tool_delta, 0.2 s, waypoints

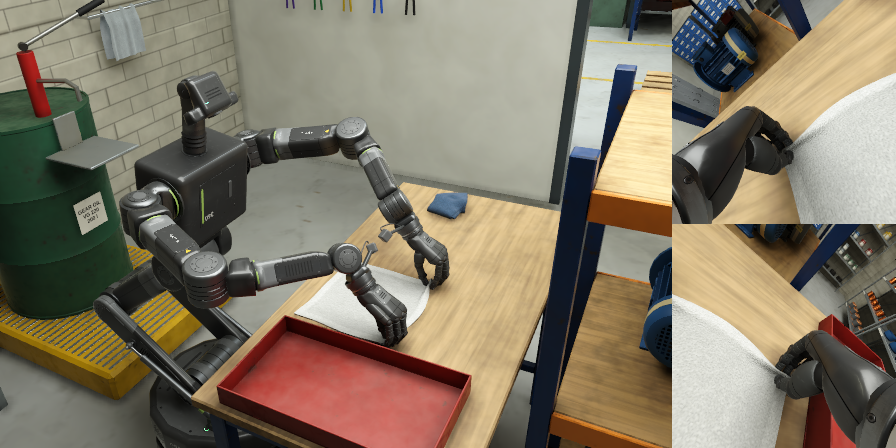R 80 937 1098, 0 100 0, 87 0 -50, 5, tips 14 36 124, 21 56 126, 4 57 126, -12 55 122, -28 58 110. L 199 937 1301, 0 100 0, -87 0 49, 5, tips 14 -37 124, 21 -56 126, 4 -57 125, -13 -56 122, -28 -58 110. Base. Camera 953, -2 50 87, 100 5 0

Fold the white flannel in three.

R500497505500500500495t501504501i500494500m500494500r500494499l500494500 L500502504500500500496t501497501i500506500m500505500r500506499l500506499 B500500500
